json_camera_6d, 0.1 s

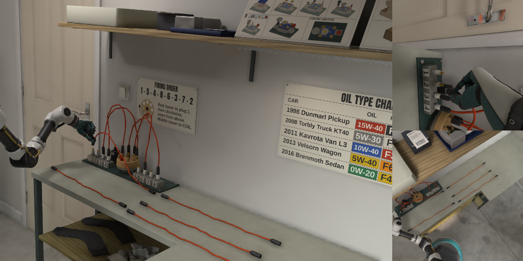R -545 49 2292, 64 76 14, 9 -24 97, 2, tips 17 34 125, 16 58 126, 6 45 63, -10 43 56, -22 42 50. Base. Camera 1595, 6 -97 -25
{"arm": {"position": [-0.545, 0.049, 2.292], "rotation": [-0.767, 0.602, 0.220, 0.086, -0.244, 0.966], "gripper": 0.002, "thumb": [0.017, 0.034, 0.125], "index": [0.016, 0.058, 0.126], "middle": [0.006, 0.045, 0.063], "ring": [-0.010, 0.043, 0.056], "little": [-0.022, 0.042, 0.050]}, "base": [0.000, 0.000, 0.000]}

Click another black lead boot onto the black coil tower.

{"arm": {"position": [-0.525, 0.042, 2.307], "rotation": [-0.638, 0.731, 0.241, 0.085, -0.243, 0.966], "gripper": 0.000, "thumb": [0.019, 0.061, 0.114], "index": [0.021, 0.031, 0.113], "middle": [0.006, 0.045, 0.063], "ring": [-0.011, 0.044, 0.055], "little": [-0.021, 0.042, 0.051]}, "base": [0.000, 0.000, 0.000]}
